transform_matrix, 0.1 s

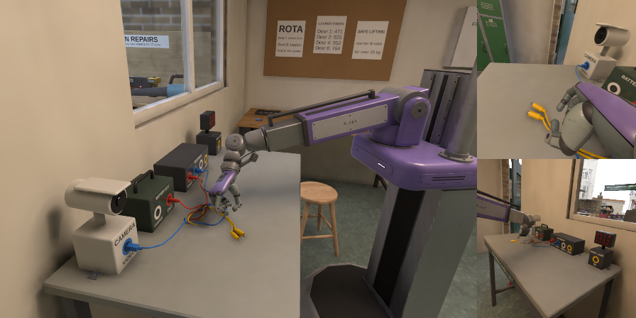R 649 145 44, -27 37 -89, 80 59 0, 5, tips 17 31 104, 18 65 105, 6 37 87, -8 32 78, -18 32 70. Base. Camera 733 864 514, -13 -92 -37, -99 13 3
matrix: -0.529 0.805 -0.269 0.649 0.715 0.593 0.369 0.145 0.457 0.003 -0.890 0.044; gripper: 0.005; thumb: 0.017 0.031 0.104; index: 0.018 0.065 0.105; middle: 0.006 0.037 0.087; ring: -0.008 0.032 0.078; little: -0.018 0.032 0.070
base: 0.000 0.000 0.000

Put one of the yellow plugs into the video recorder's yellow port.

matrix: -0.529 0.805 -0.268 0.644 0.716 0.593 0.369 0.151 0.456 0.004 -0.890 0.039; middle: 0.006 0.036 0.087; ring: -0.008 0.032 0.077; little: -0.018 0.032 0.071
